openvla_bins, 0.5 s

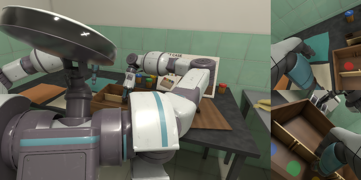R -50 59 1064, -17 89 43, -22 39 -89, 5, tips 22 43 153, 27 69 155, 6 68 154. L -254 -78 1045, -3 90 43, 9 43 -90, 119, tips 22 14 152, 30 -130 154, 6 -130 154. Base. Camera 1334, 3 -90 -43

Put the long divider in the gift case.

128 128 128 128 128 128 33 128 119 129 128 136 129 128 135 129 128 128 128 128 128 128 255 128 128 128 128 128 128 128 128 128 128 128 128
